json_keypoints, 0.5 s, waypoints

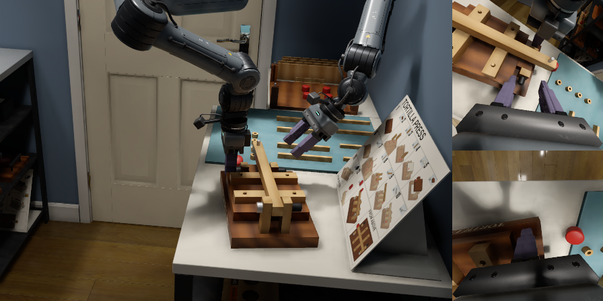R 362 -87 47, 0 0 -100, -89 45 0, 0. L 433 61 120, -31 -58 -75, -94 29 17, 48. Base. Camera 1439 -830 759, -74 50 -45, 54 84 5
{"right": {"points": [362.0, -86.1, 167.5, 370.9, -91.0, 47.5, 353.0, -82.1, 47.5]}, "left": {"points": [470.8, 130.2, 210.7, 401.0, 70.7, 126.1, 465.1, 51.1, 114.4]}, "base": [0.0, 0.0, 0.000]}

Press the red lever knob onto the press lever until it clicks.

{"right": {"points": [361.8, -87.9, 171.5, 370.8, -92.8, 51.5, 352.9, -83.8, 51.5]}, "left": {"points": [452.4, 101.8, 235.8, 382.9, 42.5, 150.8, 444.8, 48.1, 123.4]}, "base": [-0.1, -0.1, 0.000]}
